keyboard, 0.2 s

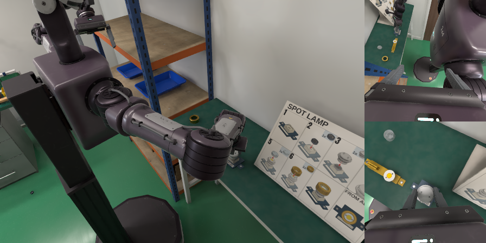R 134 759 706, 16 91 39, 92 0 -38, 41. L -377 339 934, 27 80 -54, -81 -12 -58, 110. Base. Camera 1621, -7 63 77, 99 11 0

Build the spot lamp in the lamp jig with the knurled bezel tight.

R> r2 s1 z12 L> a1 s1
